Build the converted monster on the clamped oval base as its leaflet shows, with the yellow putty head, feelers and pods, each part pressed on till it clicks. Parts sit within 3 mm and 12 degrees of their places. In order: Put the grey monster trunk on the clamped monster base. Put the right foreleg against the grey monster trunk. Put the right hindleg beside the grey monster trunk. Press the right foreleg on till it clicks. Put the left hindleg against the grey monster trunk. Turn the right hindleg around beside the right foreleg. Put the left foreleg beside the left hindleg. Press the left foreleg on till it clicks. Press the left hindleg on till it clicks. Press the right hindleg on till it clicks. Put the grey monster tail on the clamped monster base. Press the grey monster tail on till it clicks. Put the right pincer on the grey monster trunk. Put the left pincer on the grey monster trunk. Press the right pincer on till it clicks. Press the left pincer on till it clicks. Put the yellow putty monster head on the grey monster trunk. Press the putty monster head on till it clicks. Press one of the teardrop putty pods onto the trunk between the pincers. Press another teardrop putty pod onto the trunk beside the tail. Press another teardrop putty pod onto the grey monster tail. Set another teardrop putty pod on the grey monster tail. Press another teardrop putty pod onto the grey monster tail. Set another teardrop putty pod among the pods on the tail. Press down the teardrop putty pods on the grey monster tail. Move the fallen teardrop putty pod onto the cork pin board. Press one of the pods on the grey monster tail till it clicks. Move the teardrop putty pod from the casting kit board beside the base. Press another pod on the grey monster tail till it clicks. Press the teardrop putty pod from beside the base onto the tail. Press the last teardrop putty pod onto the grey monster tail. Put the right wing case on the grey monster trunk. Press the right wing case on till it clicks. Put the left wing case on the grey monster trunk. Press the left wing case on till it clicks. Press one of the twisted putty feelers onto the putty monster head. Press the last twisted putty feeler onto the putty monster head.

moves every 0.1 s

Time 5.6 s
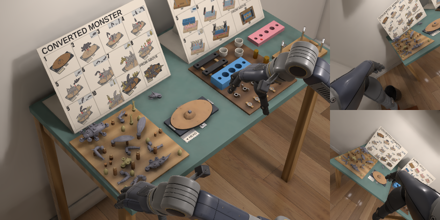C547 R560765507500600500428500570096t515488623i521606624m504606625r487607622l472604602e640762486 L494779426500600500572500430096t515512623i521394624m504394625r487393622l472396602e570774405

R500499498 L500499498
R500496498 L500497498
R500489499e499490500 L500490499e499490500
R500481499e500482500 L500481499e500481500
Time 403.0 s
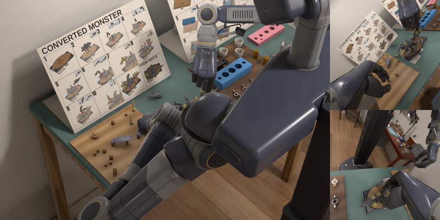C547 R539810565500600502493502400007t515531624i515563626m506544574r490540566l479539559e611746581 L499801501501600500539499408012t515466625i524440625m506440625r490460566l478461559e471764409

R501500499500500500500
hold
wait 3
Rt500498501i500504501m500500502
Rt500487502i501516502m499501515
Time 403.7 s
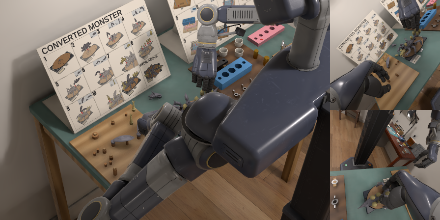C547 R539810565500600502493502400010t515529625i515565626m506544575r490540566l479539559e611746581 L499801501501600500539499408012t515466625i524440625m506440625r490460566l478461559e471764409

Rt500472502i503529502m498519539
Rt500464499i506534499m499548547
Rt500470496i506526496m499558533
Ri506514496m502540511
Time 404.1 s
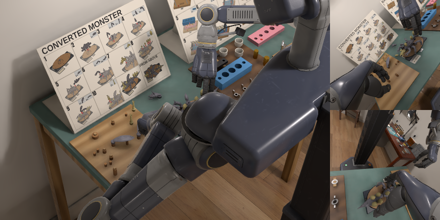C547 R539810565500600502493502400090t515492624i521600626m505594626r490540566l479539559e611746581 L499801501501600500539499408012t515466625i524440625m506440625r490460566l478461559e471764409

Rm502521501
hold
hold
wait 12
Rt500511502i500498500m500495500
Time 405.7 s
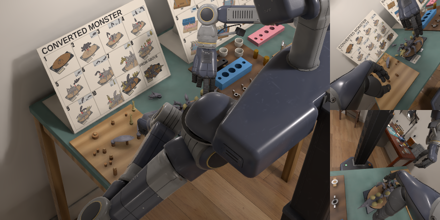C547 R539810565500600502493502400096t515488623i524601626m506606626r490540566l479539559e611746581 L499801501501600500539499408012t515466625i524440625m506440625r490460566l478461559e471764409

Rt500518502i500491500m500488500
hold
Rt500512500m500489499
Rt500511500i500494499m500489500
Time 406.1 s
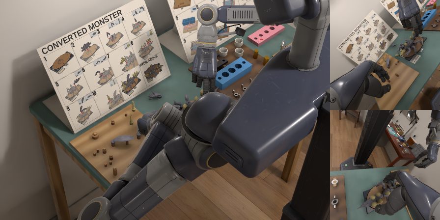C547 R539810565500600502493502400072t515506625i523592626m506593626r490540566l479539559e611746581 L499801501501600500539499408012t515466625i524440625m506440625r490460566l478461559e471764409

Rt500513500i500491500m500488500
Rt500513500i500490500m500488500
Rt500510500i500490500m500488500
Rt500509500i500489500m500488500
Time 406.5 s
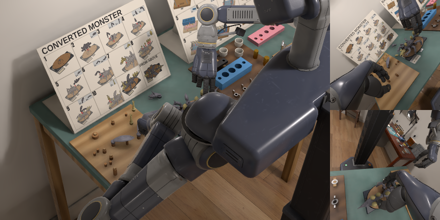C547 R539810565500600502493502400044t515521625i523581626m506578626r490540566l479539559e611746581 L499801501501600500539499408012t515466625i524440625m506440625r490460566l478461559e471764409

Rt500509500i500488500m500488500
Rt500510500i500487500m500487500
Rt500504500i500487500m500494500
Rt500504500i500493500m500494500
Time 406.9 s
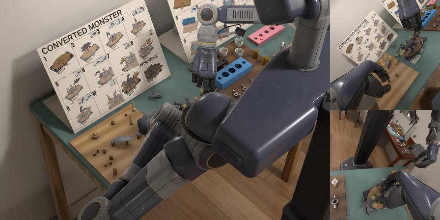C547 R539810565500600502493502400019t515531625i524565626m506564626r490540566l479539559e611746581 L499801501501600500539499408012t515466625i524440625m506440625r490460566l478461559e471764409

Rt501505499i500496499m500496499
Rt502517494i499492497m500490496r500500498l500500498
Rt500501500i500499500m500499500r499500500l500500501
R500500500m500502501r500500501l500500501
